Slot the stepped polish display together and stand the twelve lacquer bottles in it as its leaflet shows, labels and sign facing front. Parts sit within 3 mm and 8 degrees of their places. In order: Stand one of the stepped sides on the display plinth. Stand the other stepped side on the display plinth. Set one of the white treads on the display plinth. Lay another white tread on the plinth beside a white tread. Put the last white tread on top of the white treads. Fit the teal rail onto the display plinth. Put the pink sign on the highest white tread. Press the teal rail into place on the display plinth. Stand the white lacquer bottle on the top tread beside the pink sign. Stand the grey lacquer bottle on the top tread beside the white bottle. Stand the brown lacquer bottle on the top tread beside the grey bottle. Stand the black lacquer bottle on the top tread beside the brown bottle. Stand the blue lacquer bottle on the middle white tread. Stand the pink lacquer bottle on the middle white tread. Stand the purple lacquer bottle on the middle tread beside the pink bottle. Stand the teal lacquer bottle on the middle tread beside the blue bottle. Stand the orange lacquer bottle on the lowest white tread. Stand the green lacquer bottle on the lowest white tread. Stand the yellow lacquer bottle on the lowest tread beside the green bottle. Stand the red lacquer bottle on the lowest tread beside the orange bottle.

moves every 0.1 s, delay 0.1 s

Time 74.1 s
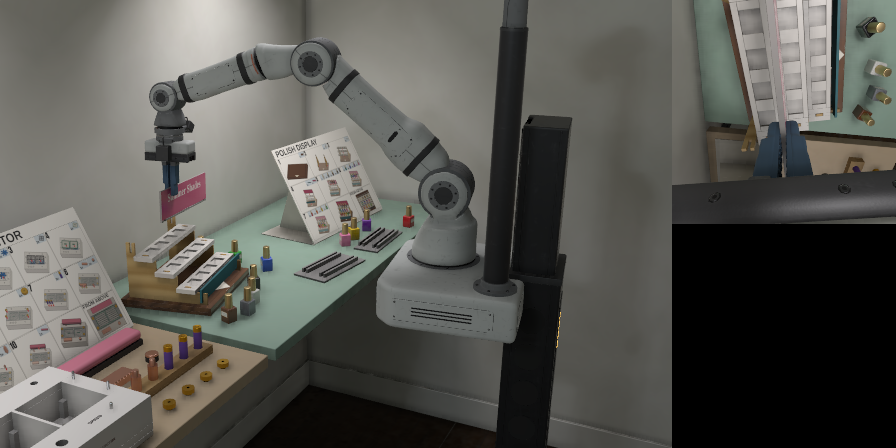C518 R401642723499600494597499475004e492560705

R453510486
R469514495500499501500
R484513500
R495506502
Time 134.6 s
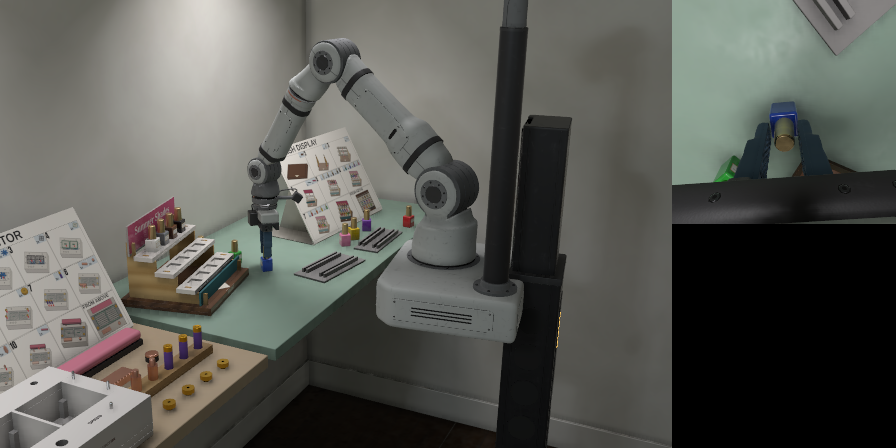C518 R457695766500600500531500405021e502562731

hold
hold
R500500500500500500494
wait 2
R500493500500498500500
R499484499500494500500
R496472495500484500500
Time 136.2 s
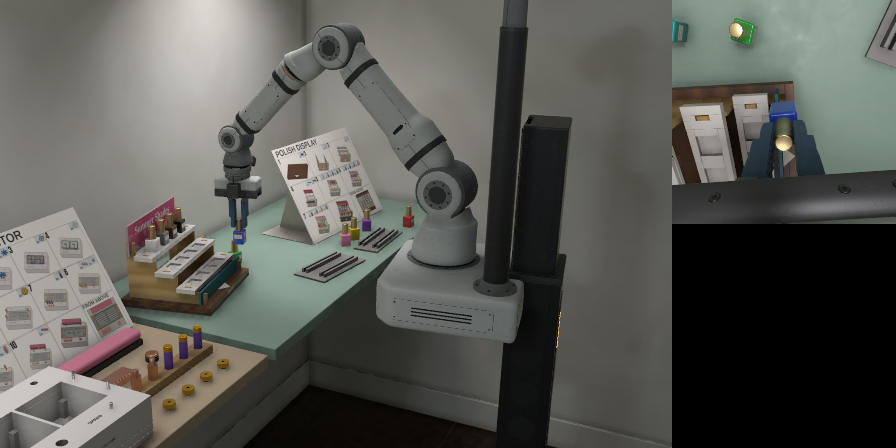C518 R439670750500600501599500489017e504553717

R469489472500449500500
R468489471500449500500
R466489470500449500500
R464491468499449501500
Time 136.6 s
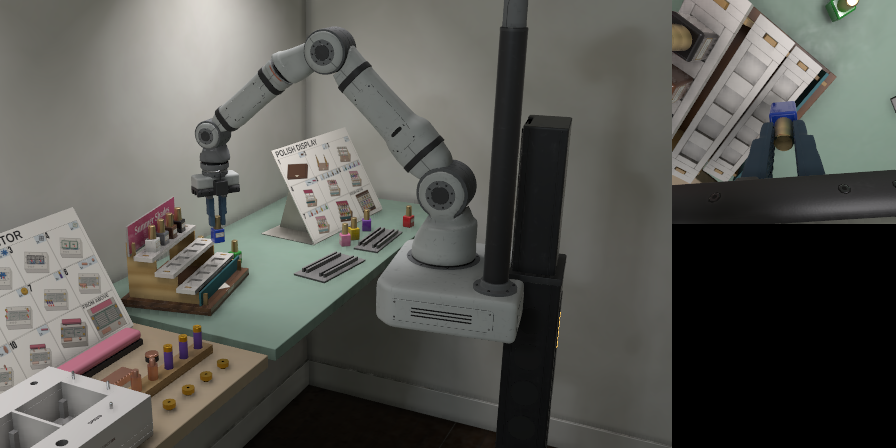C518 R427665739500600501583499556017e500554711

R462494466499451501500
R465500468500459500500
R470507473500470500500
R482513484500483500500
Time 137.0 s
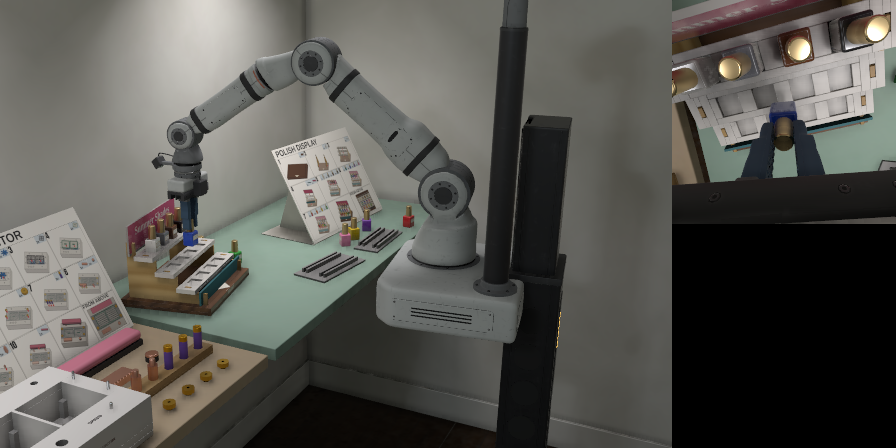C518 R412664726500600501534499594017e492559705

R492515493
R499510499
hold
hold
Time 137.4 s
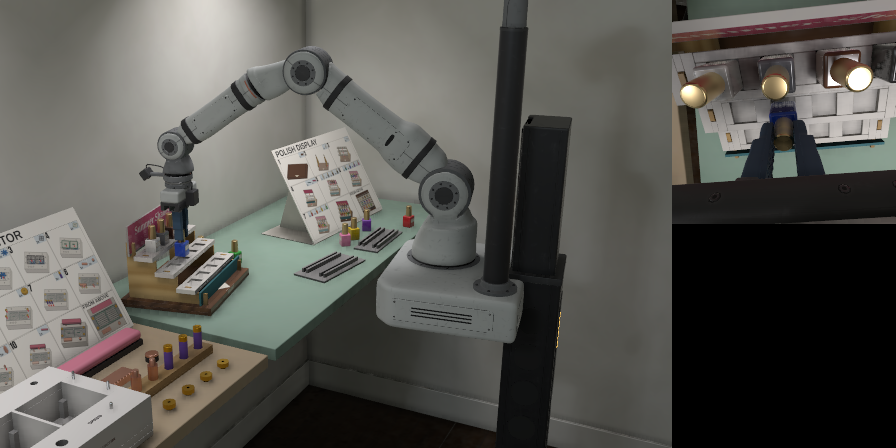C518 R409669723500600500524500597017e488564704

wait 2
R500501500
R500502499
R500503499
R500504500
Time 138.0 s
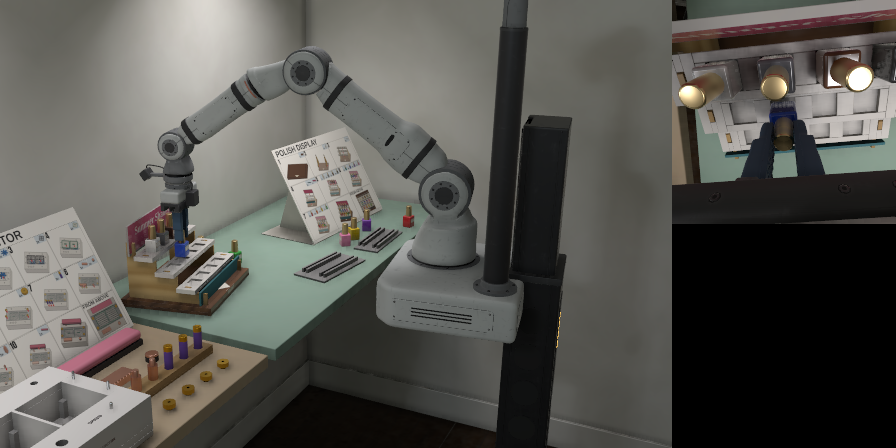C518 R409669723500600500525500597017e488564704

R500507500
R500508500
R500506500
hold
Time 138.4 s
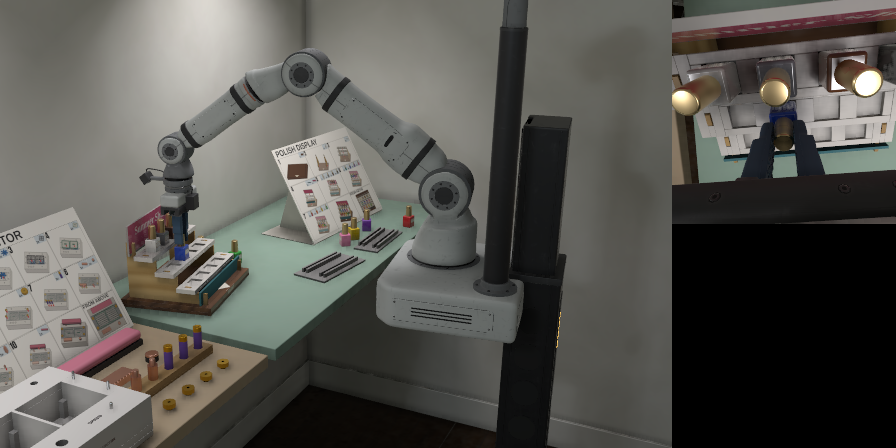C518 R409672723500600500525500597017e487566704

hold
R501500500500500500517
hold
hold
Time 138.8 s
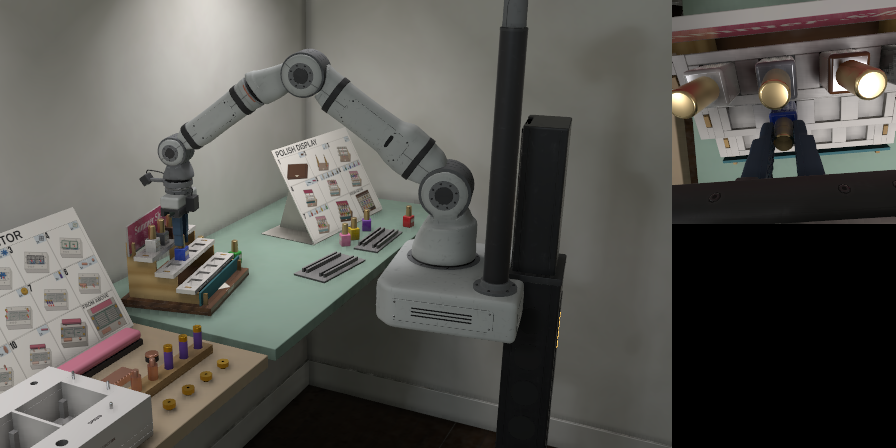C518 R409673723500600500525500597017e487566704

R500500500
hold
hold
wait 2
R500492500
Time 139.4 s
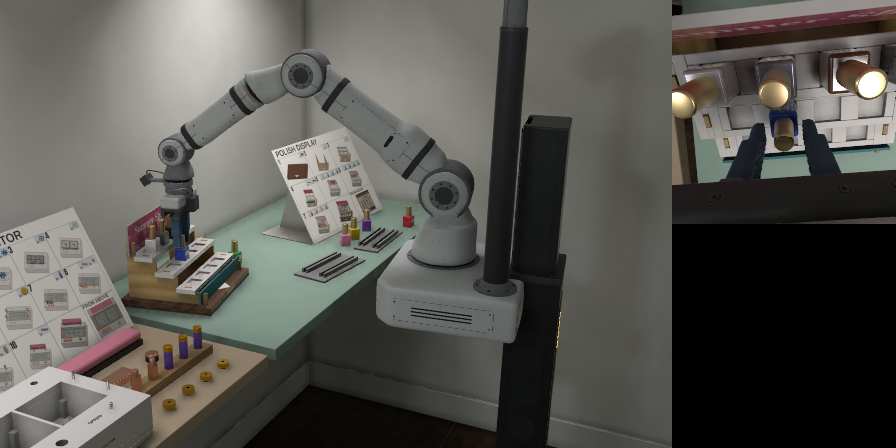C518 R409673723500600500525500597034e487566704

R501482501
R506471506500499500500
R515466513500498500500
R529473527500496500500
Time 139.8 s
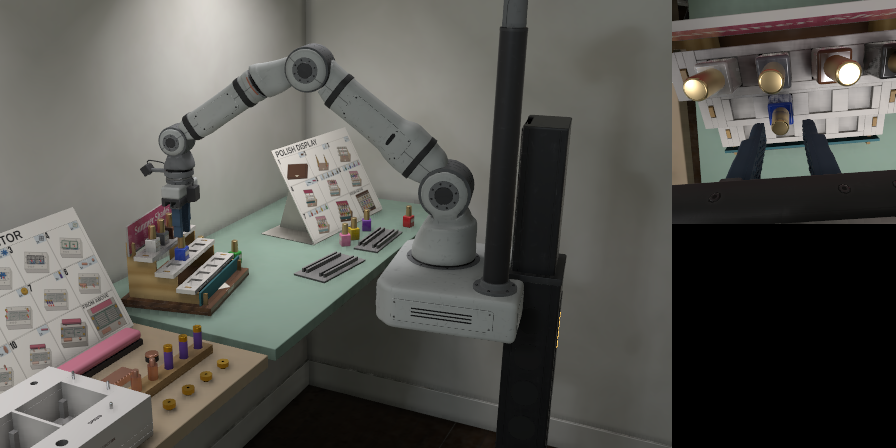C518 R410665724500600500524500597034e489563704

R541484538500495500500
R549496545500494500500
R550503546500493500500
R551508546500492500500
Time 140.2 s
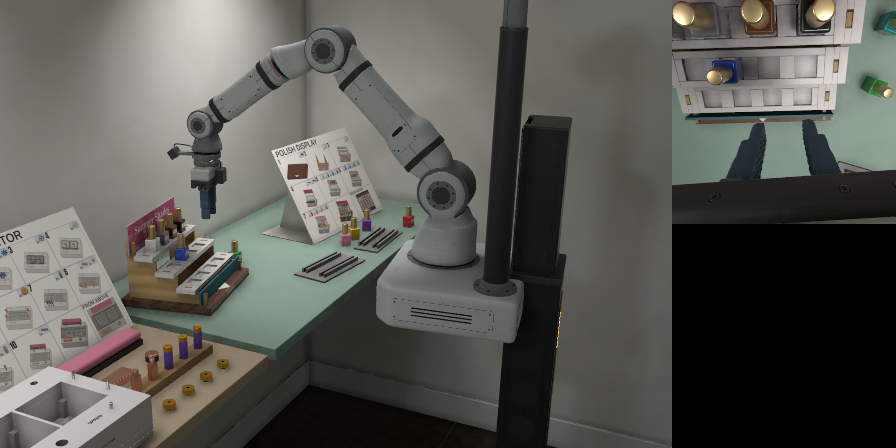C518 R427659740499600500517500599034e500553709

R550511546500492499500
R550511546500492499500
R550511546500492500500
R550510546501491500500
